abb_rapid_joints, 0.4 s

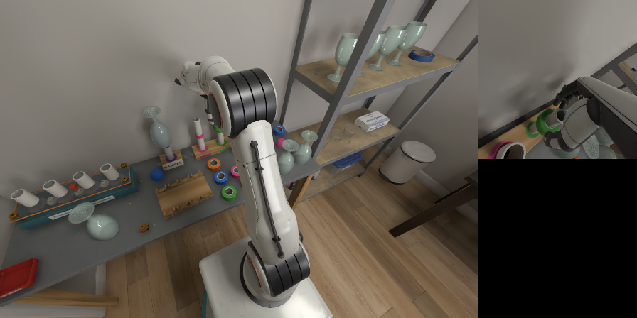R joints 1 28 85 -56 64 61, 732 -115 198, -2 1 -100, 49 -87 -2, 69, tips 21 20 177, 34 110 178, 9 110 178, -14 59 80, -31 58 73. Torso joints 460. Base. Camera 12 123 763, 58 -28 -76, -44 -90 0
MoveAbsJ [1.2,27.6,85.3,-56.1,63.6,61.5], vmax, fine, tool0;
g_MoveTo 69.0;
Set_thumb [21.2,20.0,176.9];
Set_index [33.8,110.2,177.9];
Set_middle [8.9,110.5,178.2];
Set_ring [-13.8,59.4,80.2];
Set_little [-31.2,58.4,72.8];
Set_torso [460.5];
Set_base [0.0,0.0,0.0];

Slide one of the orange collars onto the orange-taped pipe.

MoveAbsJ [0.3,22.3,83.6,-55.6,70.5,54.4], vmax, fine, tool0;
g_MoveTo 78.1;
Set_thumb [21.1,16.2,176.8];
Set_index [33.8,116.3,177.8];
Set_middle [9.0,116.5,178.2];
Set_ring [-13.7,57.2,88.7];
Set_little [-30.3,56.0,81.4];
